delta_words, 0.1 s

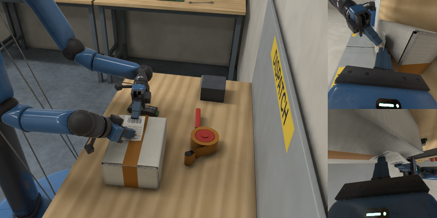R -115 712 824, 56 63 53, -70 1 72, 0. L -106 707 910, -10 27 -96, 3 96 27, 0. Base. Camera 837, 0 59 81, 100 0 0

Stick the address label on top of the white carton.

R down 5 tipleft 1 open 1 L right 0 tipaway 0 open 16 B500500500
